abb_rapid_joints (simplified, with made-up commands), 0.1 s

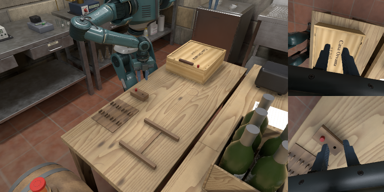R joints 94 77 -119 133 -107 71 91, 298 -297 910, 0 0 -100, 54 84 0, 32. L joints 107 76 -79 113 -75 113 131, 358 359 1167, -1 0 -100, 100 -1 -1, 26. Torso joints 449. Base. Camera 891 -1002 1537, -49 60 -63, 77 64 0
T_ROB_R: MoveAbsJ [94.0,77.4,-119.2,133.3,-107.1,71.1,90.8], v10, fine, tool0;
T_ROB_R: g_MoveTo 31.5;
T_ROB_L: MoveAbsJ [106.5,75.8,-79.3,113.4,-74.5,113.0,130.8], v10, fine, tool0;
T_ROB_L: g_MoveTo 26.4;
Set_torso [448.8];
Set_base [0.0,0.0,0.0];

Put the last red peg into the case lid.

T_ROB_R: MoveAbsJ [93.1,85.1,-120.1,134.0,-109.7,70.8,82.2], v400, fine, tool0;
T_ROB_L: MoveAbsJ [106.5,75.8,-79.3,113.3,-74.6,113.0,130.7], v10, fine, tool0;
